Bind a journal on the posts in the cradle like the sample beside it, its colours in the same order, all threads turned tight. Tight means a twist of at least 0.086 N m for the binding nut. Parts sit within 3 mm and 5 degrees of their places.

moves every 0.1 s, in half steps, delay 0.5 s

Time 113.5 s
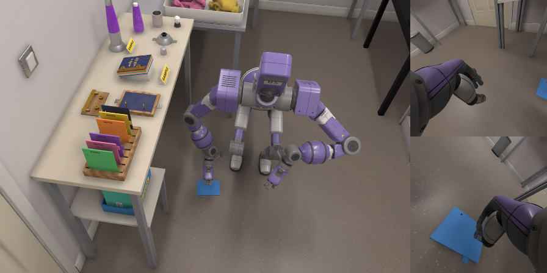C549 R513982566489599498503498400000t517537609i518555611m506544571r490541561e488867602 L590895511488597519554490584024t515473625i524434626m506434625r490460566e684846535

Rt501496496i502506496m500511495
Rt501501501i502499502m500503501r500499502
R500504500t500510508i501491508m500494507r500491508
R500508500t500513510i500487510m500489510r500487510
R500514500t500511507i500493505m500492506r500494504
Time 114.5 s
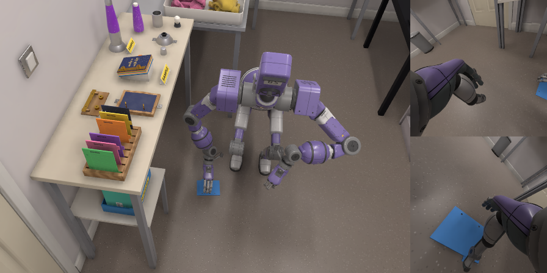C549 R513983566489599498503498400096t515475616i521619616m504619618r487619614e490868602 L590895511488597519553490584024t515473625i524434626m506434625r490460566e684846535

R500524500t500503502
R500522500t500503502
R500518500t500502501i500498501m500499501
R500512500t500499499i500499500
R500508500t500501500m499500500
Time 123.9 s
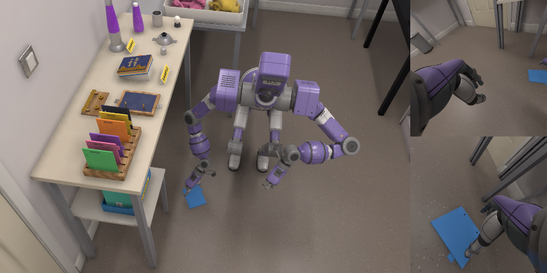C549 R487980552495599509427503432072t515488623i515606624m506543574r490541566e487869603 L586895511488597519555490583024t515473625i524434626m506434625r490460566e679846533

B502471474
B502476479
B501484485
B501492492
hold
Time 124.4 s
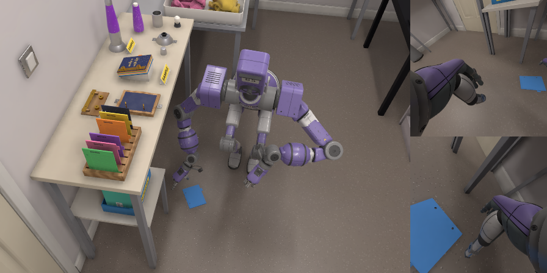C549 R464980564497599510420503440072t515488623i515606624m506543574r490541566e470869616 L559895513490597521563490577024t515473625i524434626m506434625r490460566e653846525

hold
hold
hold
hold
R506502500500494500500t500508501i500497501
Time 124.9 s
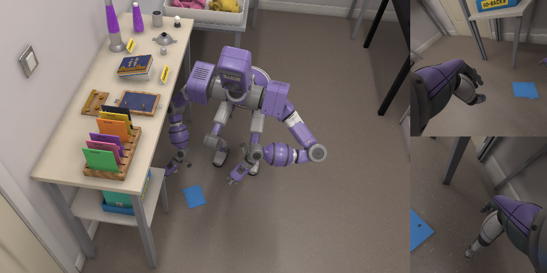C549 R452980572497599510417503445072t515488623i515606624m506543574r490541566e462869622 L544895515492597521567490573024t515473625i524434626m506434625r490460566e641846523

R516504497499488498500t500514502i500491502
R528506495499480498500t500514499i500489501
R536508494497472499500t500513493i500488500
R542510494497468499500t500512486i500488492
R544510493497466497500t501511485i500487485
R544508491497466497500t501510489i501489484
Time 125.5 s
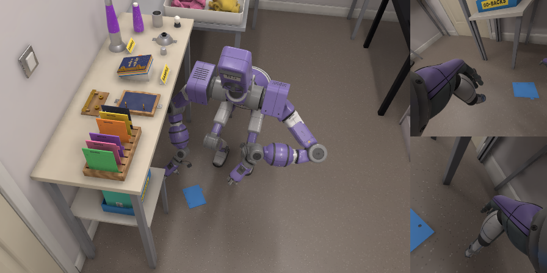C549 R454980571497599510419503441062t515496624i515602625m506543574r490541566e463869622 L544895515491597521567490573024t515473625i524434626m506434625r490460566e641846523

R545510491499464496500t501511495i501490491
R545510491499464498500t501507498i501494498
R545510491497464499500t500505499i500499499m500500499r500500499e501504489
R546510493497464497500t500498500i501497499m500500501r500499500
R544510491497466497500t500499500i500496499m500500501
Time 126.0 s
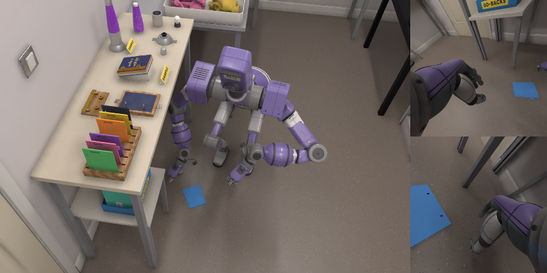C549 R465982569496600507439503421030t516516608i516579611m506543574r490541566e464870622 L544895515491597521567490573024t515473625i524434626m506434625r490460566e641846523

R544510493499466496500t501500500
R544512493499466496500t500500499i500499500
R540514493499468498500t500503499i500497499m500500498r500501498
R537514491497470499500t499500500i500499500m500500499r500501500
R535514492497472499500t500502500i500497499m500500499r500500499
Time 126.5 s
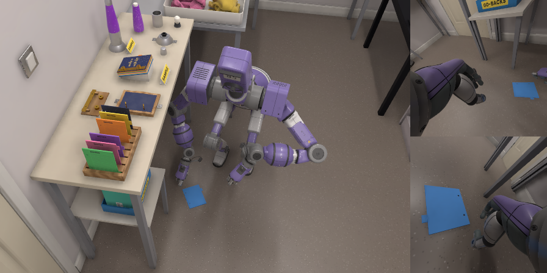C549 R475985567496600504465502407021t517522606i517573608m506543574r490540566e465872619 L544895515491597521567490573024t515473625i524434626m506434625r490460566e641846523

R536516494499472496500t500500501i500501501m500500501r500500501
R537516491499472496500
R536516494499472498500
R533514493497472499500
R536516494497472497500
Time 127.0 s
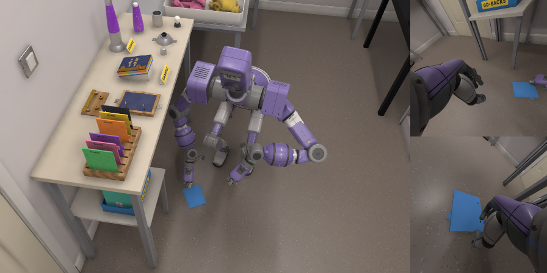C549 R486988565497600501494501400017t517524606i517569607m506543573r490540565e468874616 L544895515491597521567490573024t515473625i524434626m506434625r490460566e641846523

R532516493499474498500
R532514493499476498500
R523510494499482498500
R518506496499488498500
R506502500500494500500
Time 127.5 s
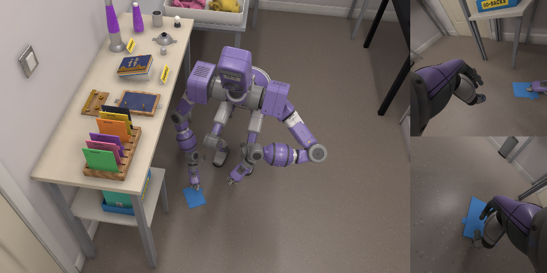C549 R496992563499600499519499402017t517524607i517570608m506543574r490540566e471877608 L544895515491597521567490573024t515473625i524434626m506434625r490460566e641846523

R502500499
hold
hold
hold
hold
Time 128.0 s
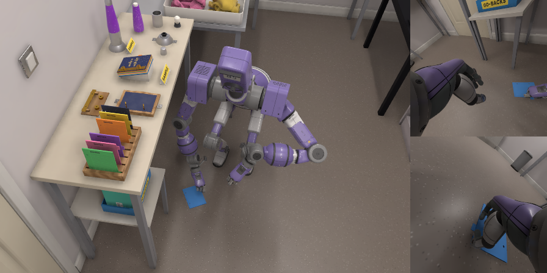C549 R502995562501600498535498406017t517524607i517570608m506543574r490540566e473878602 L544895515491597521567490573024t515473625i524434626m506434625r490460566e641846523

R503502501
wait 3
R501484502
R501468502
R498462501
R499464498
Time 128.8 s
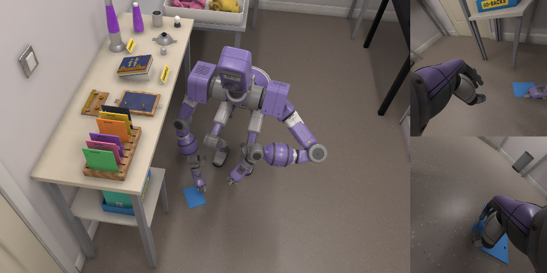C549 R502996562501600498536498407017t517524607i517570608m506543574r490540566e474878602 L544895515491597521567490573024t515473625i524434626m506434625r490460566e641846523

R499476498
hold
hold
R500500500
hold
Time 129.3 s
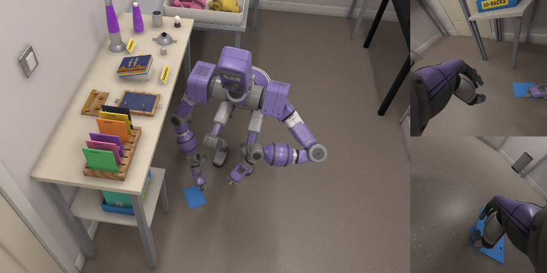C549 R502989562501600499536498407017t517524607i517570608m506543574r490540566e469875611 L544895515491597521567490573024t515473625i524434626m506434625r490460566e641846523

hold
R501502502
R499504503503500501500e497500492
R499506503505500502500e499500492
R498508505507500502500
R500510506507500502500
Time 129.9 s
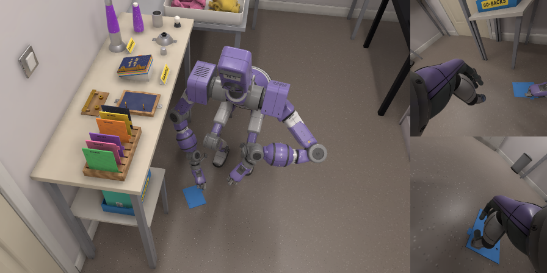C549 R502987562501600498536498407017t517524607i517570608m506543574r490540566e468875612 L544895515491597521567490573024t515473625i524434626m506434625r490460566e641846523

R500510506508500504500
R501510508510498503500
R504510511511498501500e504504494
R506512511511498501500e506504494
R510512511512498498500e508504491
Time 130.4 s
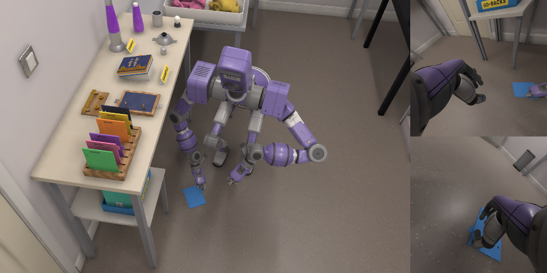C549 R502989564499600503536503407017t517524607i517570608m506543574r490540566e468875611 L544895515491597521567490573024t515473625i524434626m506434625r490460566e641846523

R509510508510496499500e504504488
R513508508509496497500e505504490
R517506507509496495500e507504489
R520504504508496493500e507504489
R522504501508494493500e507504489
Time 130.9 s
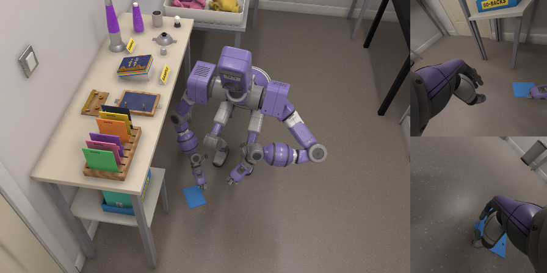C549 R503992566498599512537512408017t517524607i517570608m506543574r490540566e470876609 L544895515491597521567490573024t515473625i524434626m506434625r490460566e641846523

R523502499506494492500e507504489
R521500495504496492500e506504487
R522498490501498491500e506504487
R521498487499498492500e507504489
R518498485497498492500
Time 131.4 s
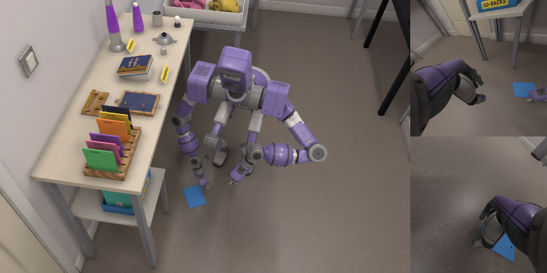C549 R508993568502598520541517411017t517524607i517570608m506543574r490540566e472877606 L544895515491597521567490573024t515473625i524434626m506434625r490460566e641846523

R516498484496500493500
R513498483494502496500
R507498485492502496500
R499502490490502497500e505502496
R488504496487504500500e501500497
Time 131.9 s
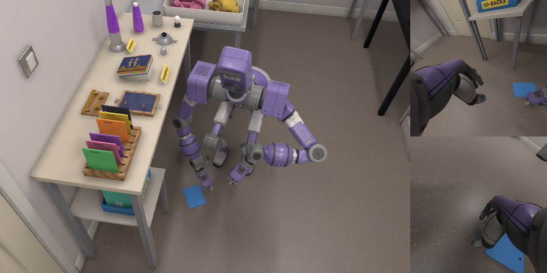C549 R514993565509598520545514412017t517524607i517570608m506543574r490540566e473878603 L544895515491597521567490573024t515473625i524434626m506434625r490460566e641846523

R476506498485506505500e501500502
R465508502486508509500e500500506
R461510505487508511500e501500508
R461508505487508513500e501500508
R464506506489508512500
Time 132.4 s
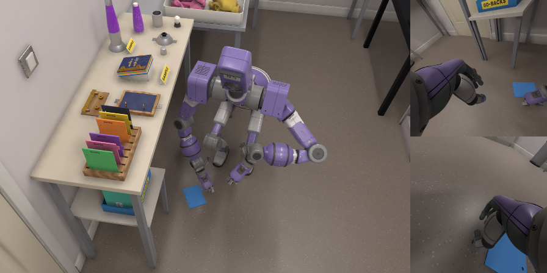C549 R515993562512598512543506410017t517524607i517570608m506543574r490540566e475879602 L544895515491597521567490573024t515473625i524434626m506434625r490460566e641846523

R473504503492504509500
R482504502496502506500
hold
hold
hold
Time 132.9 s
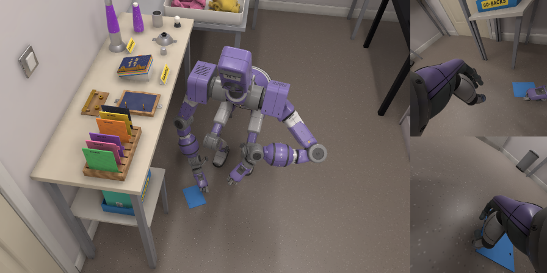C549 R505995562503600500537499407017t517524607i517570608m506543574r490540566e475879604 L544895515491597521567490573024t515473625i524434626m506434625r490460566e641846523

hold
R499500496 B498500500
R497500491 B495500500
R495500485 B492500500
R493500479 B489500500
R492500477 B488500500
R492500475 B487500500
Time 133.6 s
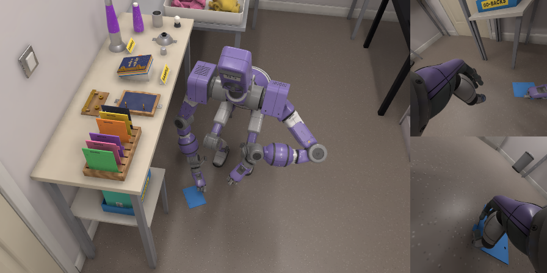C549 R503996562501600498536498407017t517524607i517570608m506543574r490540566e475879604 L544895515491597521567490573024t515473625i524434626m506434625r490460566e641846523

R492500477 B488500500
R494500481 B490500500
R496500489 B493500500
hold
hold
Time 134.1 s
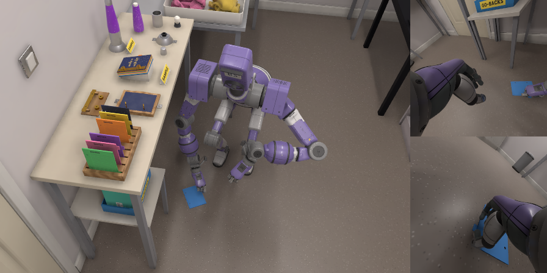C549 R503996562501600498536498407017t517524607i517570608m506543574r490540566e477879606 L546895520491597521567490573024t515473625i524434626m506434625r490460566e643846528

hold
R500504500500502500500
R502510499
R501516497500504500500
R499520498500506500500
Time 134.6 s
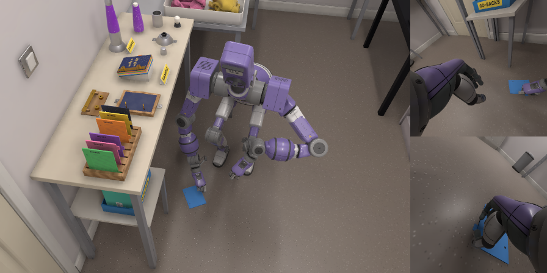C549 R503996563501600498536498407017t517524607i517570608m506543574r490540566e478879607 L547895524491597521567490573024t515473625i524434626m506434625r490460566e644846531

R501518497500506500500
R501514497
R499510498
R499506498
hold
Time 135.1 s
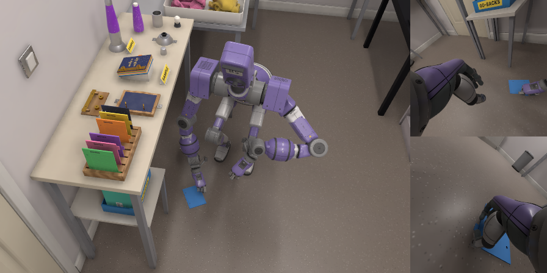C549 R503998562501600498534498406017t517524607i517570608m506543574r490540566e482880603 L547895523491597521567490573024t515473625i524434626m506434625r490460566e644846531

R500504500t500505500i500495500
hold
hold
Ri500496501
Ri500496501
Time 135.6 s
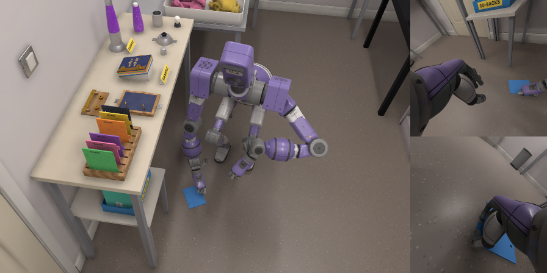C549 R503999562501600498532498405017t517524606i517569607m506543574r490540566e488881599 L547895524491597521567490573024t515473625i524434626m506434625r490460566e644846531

R499502503i500496501
Rt501504501i501496501
Rt501504501i501496501
Rt500505501i500495501
hold
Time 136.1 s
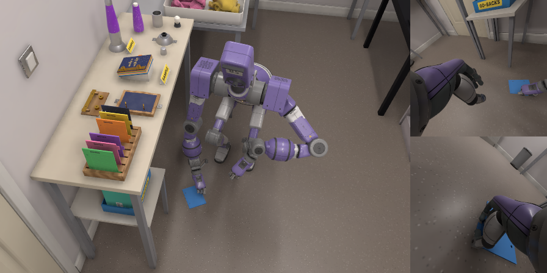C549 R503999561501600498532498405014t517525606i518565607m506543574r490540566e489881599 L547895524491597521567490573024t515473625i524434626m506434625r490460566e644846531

Rt500505500i500495500
hold
Rt500505500i500495500
Rt500501500i500499500
Rt501504498i501496498m500500498r500500498
Rt501508497i502493496m500500497r500500497
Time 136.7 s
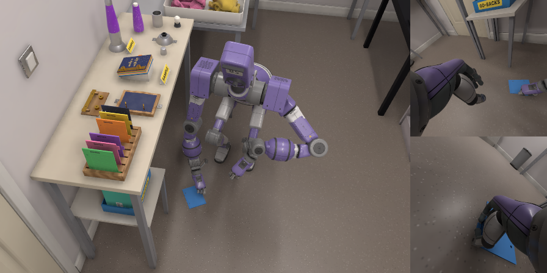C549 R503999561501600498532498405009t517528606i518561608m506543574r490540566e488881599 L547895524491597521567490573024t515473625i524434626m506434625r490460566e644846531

Ri502491496m500500497r500500497
Rm500500497r500500497
Rm500500497r500500497
Rm500500497r500500497
hold
R503502501m500500497r500501497 L500504500
R502500499501500497500 L500512500499502503500
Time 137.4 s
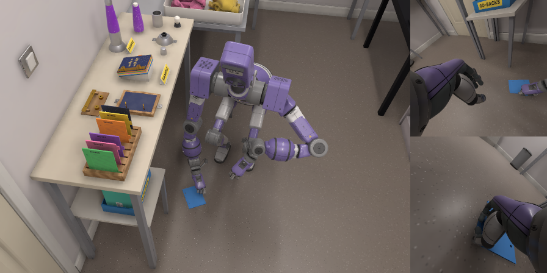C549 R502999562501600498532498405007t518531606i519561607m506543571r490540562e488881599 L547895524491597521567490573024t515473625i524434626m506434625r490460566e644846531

R502496499m500500497r500501498 L503524501496506508500
R503494501502500495500 L504536501495508510500
R505490502503500490500t500507496m500501498r500501498 L504544501494508513500
R505488502504500488500 L504550501492510513500
R507486502504500486500 L505552502492510513500
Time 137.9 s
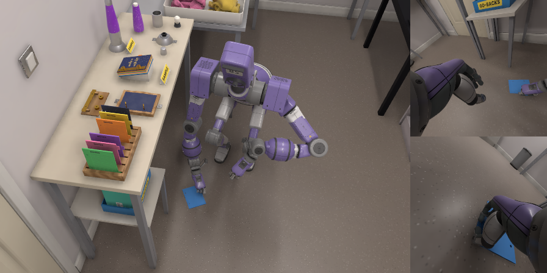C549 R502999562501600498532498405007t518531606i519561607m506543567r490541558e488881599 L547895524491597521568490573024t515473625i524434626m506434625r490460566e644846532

R507484502504500486500 L507552502492510513500
R509482501505500484500 L506552500493510515500
R510480505506500481500 L506552500493510515500
R510480503508500480500 L504552501493510515500
R510478505507500478500 L503550501492510513500
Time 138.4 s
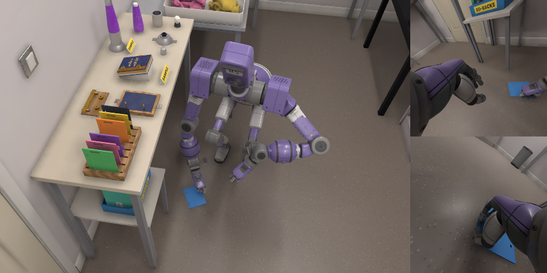C549 R504998562508600501532499405007t518531607i519561608m506544564r490542556e481880600 L547906524483597517574501568024t515473625i524434626m506434625r490460566e649847538

R510478503509500478500 L501550504492510513500
R512478504509500476500 L499548509494508513500
R512476504509500476500 L493548515495508510500
R512476504509500476500 L490546520495508510500
R512478504511500475500 L486542522495506510500
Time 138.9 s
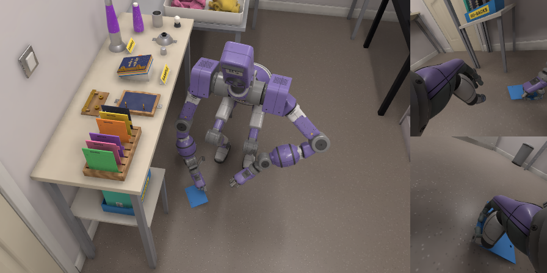C549 R507994563524597507531499405007t518531607i519561608m506544563r490543556e474877597 L548919524471595512578516560024t515473625i524434626m506434625r490460566e650850543

R514478504510500473500 L485544524494506508500
R514478504510500473500 L485546524494506508500
R512478504508500474500 L486544522494506508500
R514480504509500476500 L486542522494506508500
R515480506508500480500 L485544524494506508500
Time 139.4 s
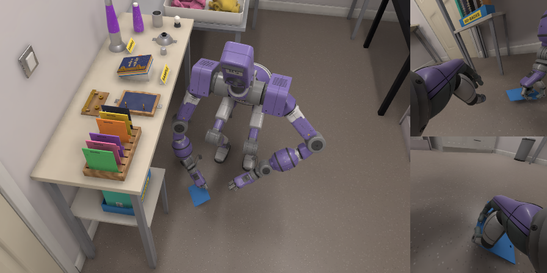C549 R511987565544589514531500405007t518531607i519561608m506544563r490543556e470875592 L547932527463592510581527552024t515473625i524434626m506434625r490460566e646857550

R515482506505500484500 L485544524497506510500
R512484504506500485500 L485544524497506510500
R515484506506500485500 L484544522494508508500
R512486504504500486500 L486544522494508508500
R512488504504500486500 L487544524494506508500
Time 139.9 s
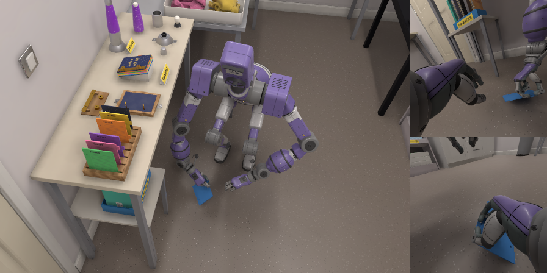C549 R515980566564574521531501405007t518531607i519561608m506544563r490543556e472875589 L542944534455589507581537546024t515473625i524434626m506434625r490460566e639866558

R512490504504500488500 L487544524496506508500
R512490504505500490500 L486542522496506508500e452526521
R512490504503500490500 L486542520494506508500e447524518
R510492503503500490500 L488534521496506508500
R510494503503500490500 L491524511498504505500
